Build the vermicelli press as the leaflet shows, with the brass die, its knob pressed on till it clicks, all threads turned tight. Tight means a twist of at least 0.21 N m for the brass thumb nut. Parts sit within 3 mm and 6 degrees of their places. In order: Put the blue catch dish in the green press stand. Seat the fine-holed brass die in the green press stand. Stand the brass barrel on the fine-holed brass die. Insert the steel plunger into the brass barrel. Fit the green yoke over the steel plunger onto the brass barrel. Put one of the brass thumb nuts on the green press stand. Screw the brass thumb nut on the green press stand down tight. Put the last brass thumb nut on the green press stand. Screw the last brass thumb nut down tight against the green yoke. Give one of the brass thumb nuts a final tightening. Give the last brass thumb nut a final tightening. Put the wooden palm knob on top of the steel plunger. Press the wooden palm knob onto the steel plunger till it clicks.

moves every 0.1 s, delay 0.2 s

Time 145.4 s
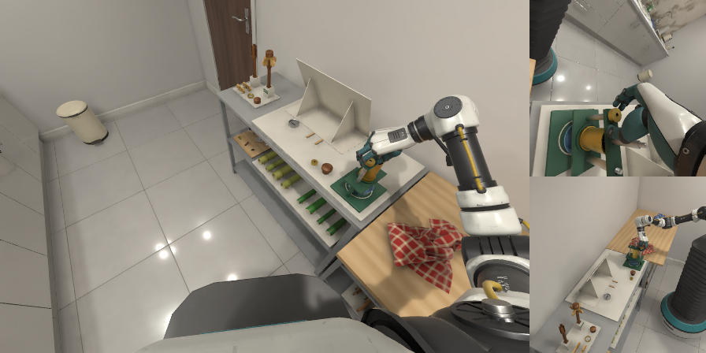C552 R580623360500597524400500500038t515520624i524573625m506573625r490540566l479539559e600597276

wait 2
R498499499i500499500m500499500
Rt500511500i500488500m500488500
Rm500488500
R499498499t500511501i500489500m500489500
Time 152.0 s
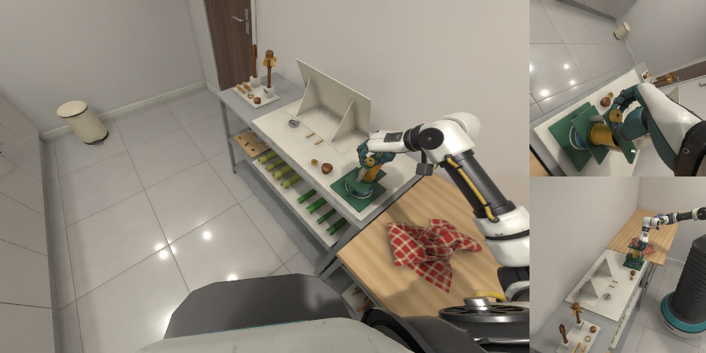C552 R580623360512597520415500553019t508531623i525563624m506567625r490542556l478541551e607594263

Rt515532486m500482492
Rt508516495i498493498m499491497r500499500
Rt499500500i499500500m499500500
Rt499498500i500502500m499502500
Rt500496500i500504500m499504500
Rt503490500i500508500m500508500r500499502l500499501
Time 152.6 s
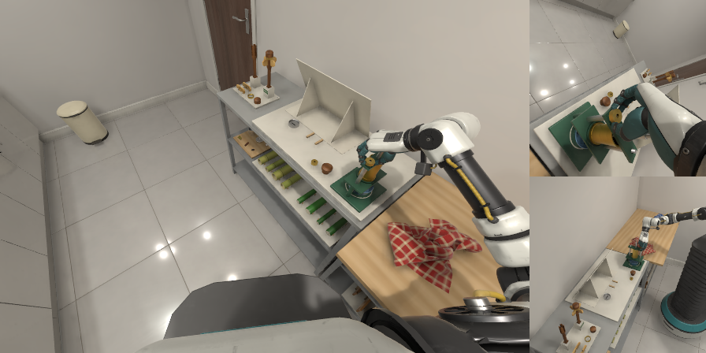C552 R580623360512597520416500554022t508529623i525565625m506568625r490542556l478541551e607594263

Rt505491501i499509501r500499506l500499503
Rt505495501i498508501m501502500r500499506l501497504
Rt504499501i499501501l501499505
R499498500500491500500i499498500r500500502
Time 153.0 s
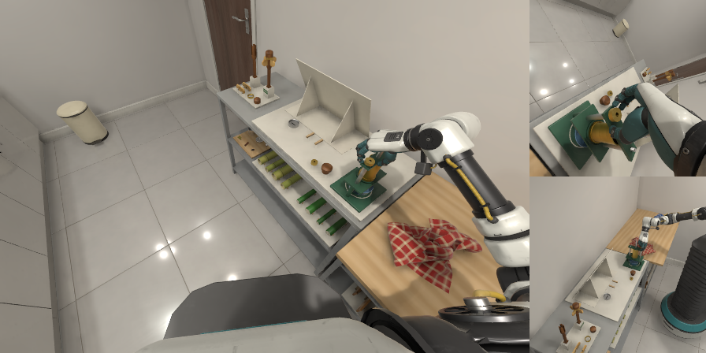C552 R580623360513597520416500554040t511520624i525574625m506575626r490541559l478540553e607594263

R500499500500477500500m500499500r500500502l500500503
R501499500500467500500t501500500r500500502
R500499500500463500500r500500502l500500502
R499498500500471500500r500500502
